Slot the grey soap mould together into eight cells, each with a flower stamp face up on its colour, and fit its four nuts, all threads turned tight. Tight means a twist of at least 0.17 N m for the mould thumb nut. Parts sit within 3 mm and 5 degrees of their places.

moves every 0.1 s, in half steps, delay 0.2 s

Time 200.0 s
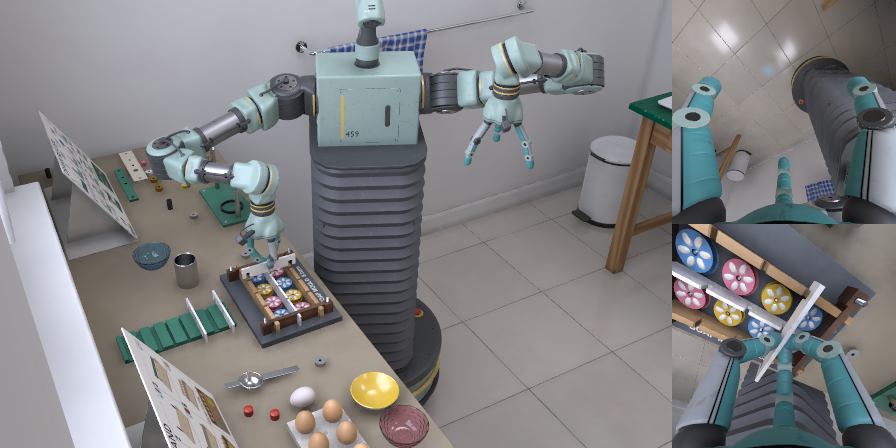C535 R455781617502600497453504588001t500489646i506504644m495504646e392725652 L594712634500600500408500461142t500582647i571459647m429459647e648678672

R501510501
R501512501
R500512503
R499510501
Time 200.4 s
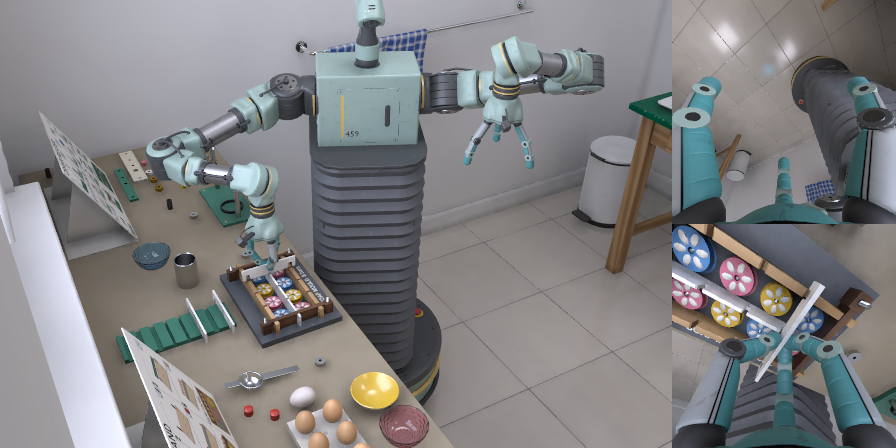C535 R455783617503600496452505588001t500489646i506504644m495504646e392726653 L594712634500600500408500461142t500582647i571459647m429459647e648678672

R499510501
R499512501
R500510503
hold
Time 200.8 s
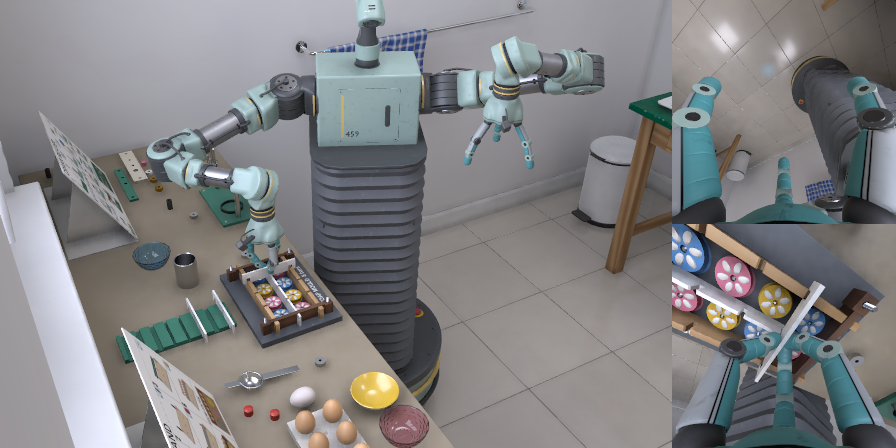C535 R455785617503600496452505588001t500489646i506504644m495504646e392727653 L594712634500600500408500461142t500582647i571459647m429459647e648678672

hold
hold
Rt500509495i490494493m511493492
R500496500t500501500i499500500m501500500
R500494500t500498500i501501500m499501500
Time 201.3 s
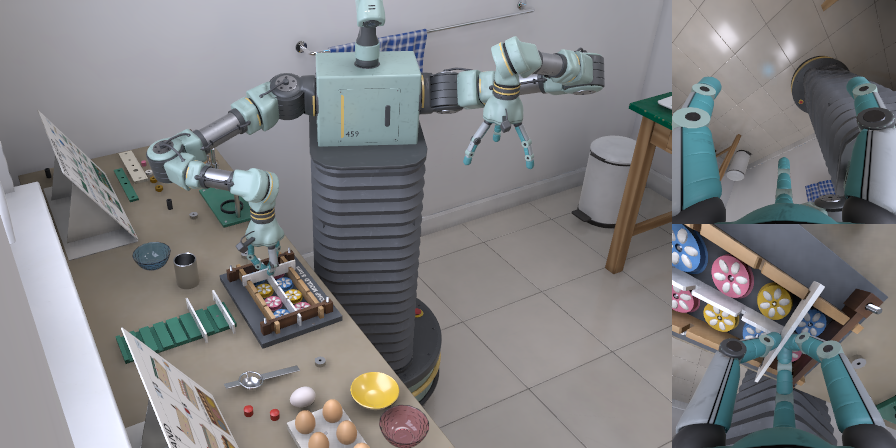C535 R455786617503600496452505588001t500489646i506504645m495504646e392728654 L594712634500600500408500461142t500582647i571459647m429459647e648678672

R500492500t500497500i502501500m498501500
R500488503t500497499i503501499m497501499
R500480503t500492500i508504501m490505500
R501474499t500487500i514507501m485508500
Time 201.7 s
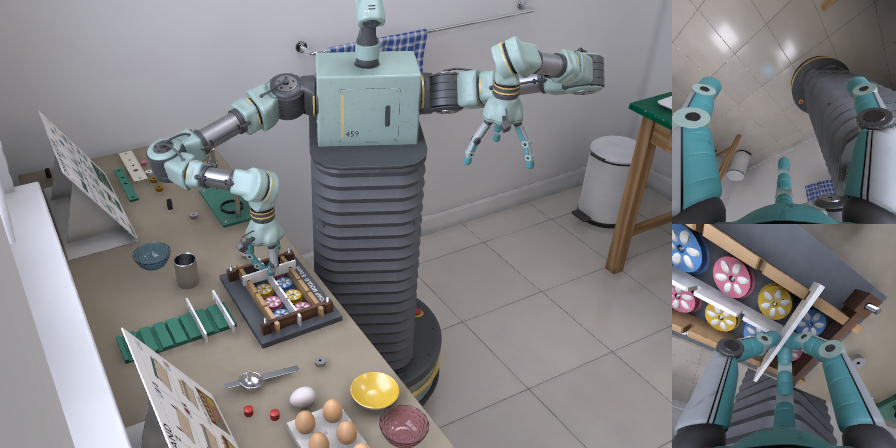C535 R455786617503600496452505588006t500485646i508506645m493505646e392728653 L594712634500600500408500461142t500582647i571459647m429459647e648678672

R503470494t500490501m486507501
R509476486i509505501
R512484481501500501500
R510494482
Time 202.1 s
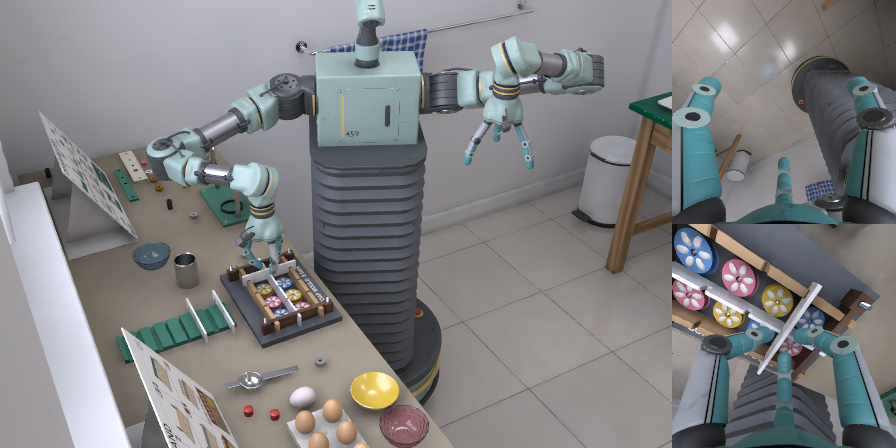C535 R455781616503600496452505588033t500474647i520512646m480512646e392726653 L594712634500600500408500461142t500582647i571459647m429459647e648678672

R506498489
Ri501500500
hold
hold
